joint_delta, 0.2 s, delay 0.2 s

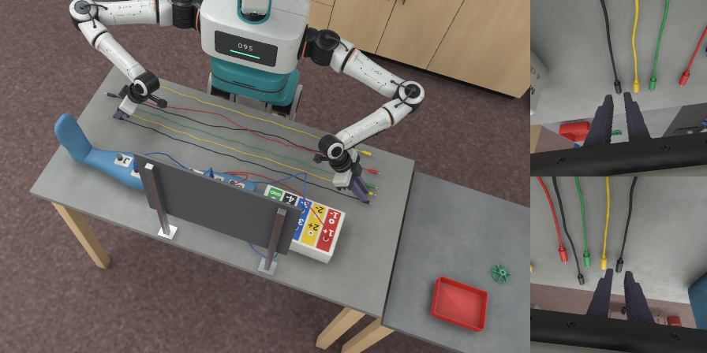R joints 101 66 -114 131 -108 107 -22, 325 -400 46, -4 -54 -84, 100 -6 0, 20. L joints 82 75 -94 119 -127 106 -50, 384 498 48, 4 61 -79, -100 6 -1, 19. Torso joints 314. Base. Camera 1198 262 1449, -48 -6 -87, -26 96 8

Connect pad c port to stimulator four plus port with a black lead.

R473513483488459472490500 L475504486481476463494500 B500500500
